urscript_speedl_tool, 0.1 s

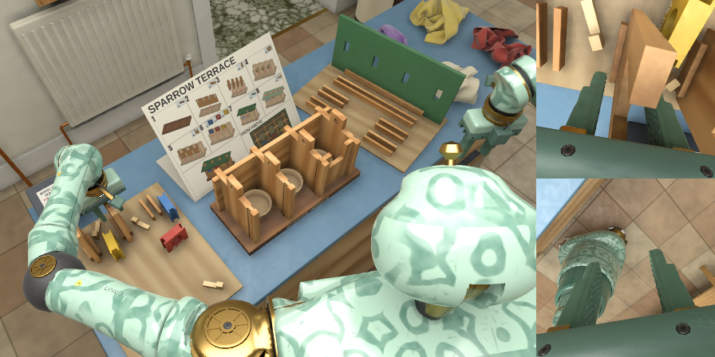R 457 741 564, 0 100 1, 99 0 13, 44. L -393 913 506, 0 100 0, -77 0 -64, 36. Base. Camera 1005, 0 83 55, 100 0 0

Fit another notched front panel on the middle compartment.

speedl(in_tool([0.000, 0.000, 0.000, 0.00, 0.00, 0.00]), a=5) # right
rq_move(153) # right
speedl(in_tool([0.000, 0.000, 0.000, 0.00, 0.00, 0.00]), a=5) # left
rq_move(255) # left
set_base([0.000, 0.000, 0.00])
